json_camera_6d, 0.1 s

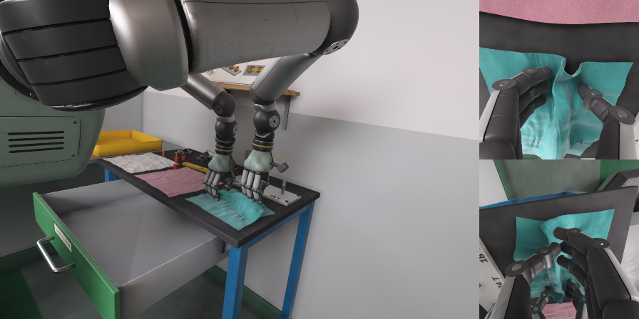R 48 112 755, -12 96 24, -68 10 -73, 0, tips 0 -6 144, 23 2 146, 0 8 148, -23 2 146. L -72 118 880, -12 96 25, 69 -10 72, 41, tips 0 35 145, 23 -18 146, 0 -24 147, -23 -25 147. Base. Camera 1153, 11 -96 -25
{"right": {"position": [0.048, 0.112, 0.755], "rotation": [0.723, 0.252, -0.643, -0.680, 0.095, -0.727], "gripper": 0.000, "thumb": [0.000, -0.006, 0.144], "index": [0.023, 0.002, 0.146], "middle": [0.000, 0.008, 0.148], "ring": [-0.023, 0.002, 0.146]}, "left": {"position": [-0.072, 0.118, 0.880], "rotation": [-0.718, -0.262, 0.645, 0.686, -0.105, 0.720], "gripper": 0.041, "thumb": [0.000, 0.035, 0.145], "index": [0.023, -0.018, 0.146], "middle": [0.000, -0.024, 0.147], "ring": [-0.023, -0.025, 0.147]}, "base": [0.000, 0.000, 0.000]}

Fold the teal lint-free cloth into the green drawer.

{"right": {"position": [0.049, 0.112, 0.755], "rotation": [0.723, 0.252, -0.643, -0.680, 0.094, -0.727], "gripper": 0.000, "thumb": [0.000, -0.004, 0.143], "index": [0.023, 0.002, 0.146], "middle": [0.000, 0.003, 0.146], "ring": [-0.023, 0.002, 0.146]}, "left": {"position": [-0.073, 0.121, 0.881], "rotation": [-0.718, -0.263, 0.645, 0.685, -0.102, 0.721], "gripper": 0.038, "thumb": [0.000, 0.035, 0.145], "index": [0.023, -0.014, 0.146], "middle": [0.000, -0.023, 0.146], "ring": [-0.023, -0.021, 0.147]}, "base": [0.000, 0.000, 0.000]}
